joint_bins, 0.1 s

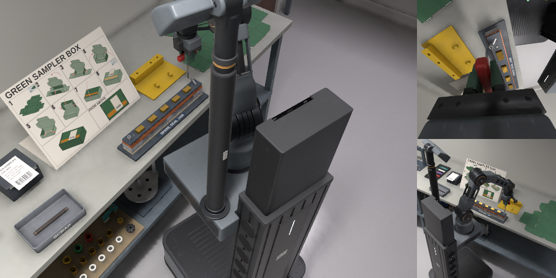R joints 12 14 115 0 52 -105, 445 -81 178, -1 0 -100, -100 -6 1, 17. Torso joints 490. Base. Camera -544 569 1168, 50 -38 -77, -59 -81 2

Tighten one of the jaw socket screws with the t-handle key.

129 128 129 128 128 127 0 128 128 128 128
